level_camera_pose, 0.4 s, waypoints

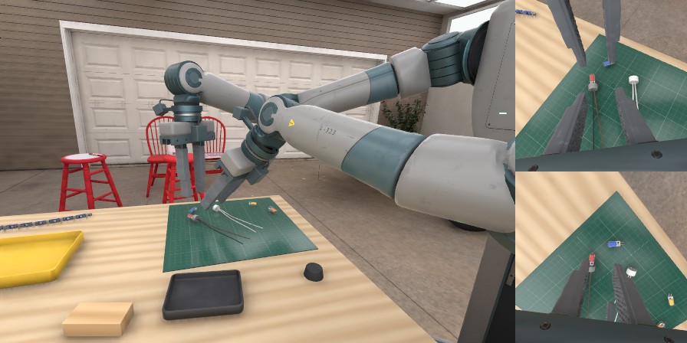R -153 209 590, 4 100 -3, 56 0 83, 34. L -95 219 550, -55 75 37, 55 0 83, 40. Camera 282, 1 26 97, 100 -3 0
R462552398504600497556500583034 L476555387445575537555500583040

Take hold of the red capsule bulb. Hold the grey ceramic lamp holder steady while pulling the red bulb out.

R460555396504600497557500582026 L474557387446575537555499583033
